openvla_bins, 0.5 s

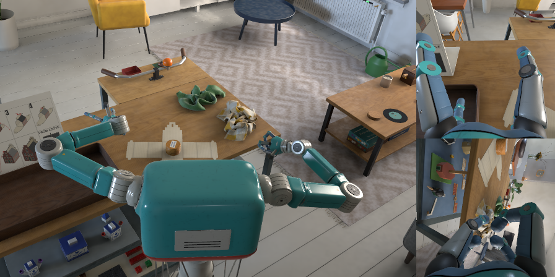R 242 28 1919, -75 -5 66, 18 -97 13, 6, tips 0 0 123, 20 0 91, 0 19 91, -20 0 91. L -466 -66 1860, -50 -6 87, 42 -89 18, 126, tips 0 73 123, 96 0 108, 0 -73 123, -96 0 109. Base. Camera 1348, 6 -77 -64

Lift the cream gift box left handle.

78 115 150 154 112 67 12 128 128 128 128 128 128 128 128 128 128 128 128 128 128 128 128 128 128 255 128 128 128 128 128 128 128 128 128 128 128 128 128 128 128
